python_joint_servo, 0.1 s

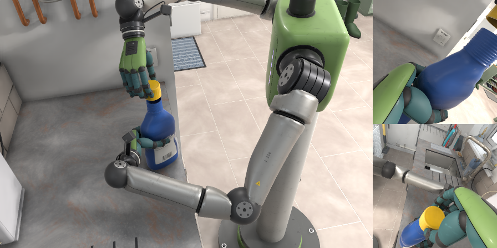R joints 106 -6 -85 62 127 -69 -16, 452 234 1213, -25 0 -97, 3 100 -1, 41, tips 15 20 124, 21 76 126, 3 76 125, -12 69 122, -27 86 110. L joints 27 43 -14 84 121 -94 1, 448 235 1029, -67 -66 -34, -70 71 0, 55, tips 15 -11 124, 20 -81 125, 4 -80 125, -13 -80 121, -28 -79 109. Camera 218 959 1761, 14 -72 -68, -99 -15 -5
right.servo_j([1.851, -0.103, -1.487, 1.085, 2.211, -1.206, -0.279])
right.gripper.move(0.041)
right.move_thumb(0.015, 0.020, 0.124)
right.move_index(0.021, 0.076, 0.126)
right.move_middle(0.003, 0.076, 0.125)
right.move_ring(-0.012, 0.069, 0.122)
right.move_little(-0.027, 0.086, 0.110)
left.servo_j([0.473, 0.750, -0.238, 1.467, 2.107, -1.649, 0.011])
left.gripper.move(0.055)
left.move_thumb(0.015, -0.011, 0.124)
left.move_index(0.020, -0.081, 0.125)
left.move_middle(0.004, -0.080, 0.125)
left.move_ring(-0.013, -0.080, 0.121)
left.move_little(-0.028, -0.079, 0.109)

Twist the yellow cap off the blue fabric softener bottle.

right.servo_j([1.878, -0.006, -1.532, 1.208, 2.153, -1.103, -0.087])
right.gripper.move(0.026)
right.move_thumb(0.019, 0.058, 0.110)
right.move_index(0.020, 0.051, 0.118)
right.move_middle(0.004, 0.062, 0.121)
left.servo_j([0.476, 0.751, -0.239, 1.463, 2.106, -1.652, 0.012])
left.move_thumb(0.015, -0.010, 0.124)
left.move_index(0.020, -0.082, 0.125)
left.move_middle(0.004, -0.081, 0.125)
left.move_ring(-0.013, -0.081, 0.121)
left.move_little(-0.028, -0.080, 0.109)
